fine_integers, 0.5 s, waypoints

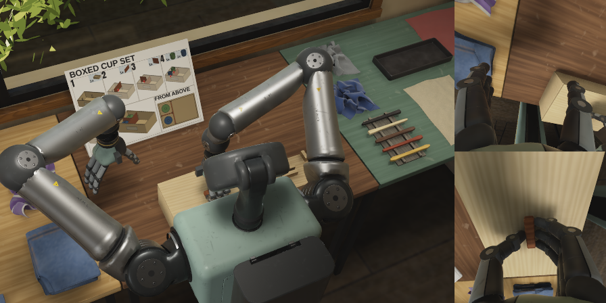R 362 -65 122, -2 0 -100, -100 -1 2, 13, tips 0 -16 144, 23 15 146, 0 15 146, -23 15 146. L 482 199 196, 1 -1 -100, 23 -97 1, 126, tips 0 76 145, 23 -74 147, 0 -74 147, -23 -74 147. Base. Camera -525 382 1554, 55 -30 -78, -42 -91 5
36180,-6469,12228,22286,-22009,-195,1275,0,-1555,14402,2303,1488,14628,0,1489,14627,-2303,1491,14629,48151,19876,19583,31114,3700,114,12610,0,7562,14515,2303,-7428,14674,0,-7432,14690,-2303,-7419,14658,0,0,0

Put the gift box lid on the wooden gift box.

36221,-6455,12038,22282,-22005,-208,3661,0,-2918,14471,2303,2753,14611,0,2762,14616,-2303,2768,14621,48200,19870,19554,31126,3702,106,12610,0,7548,14523,2303,-7426,14705,0,-7422,14697,-2303,-7341,14674,1,8,2
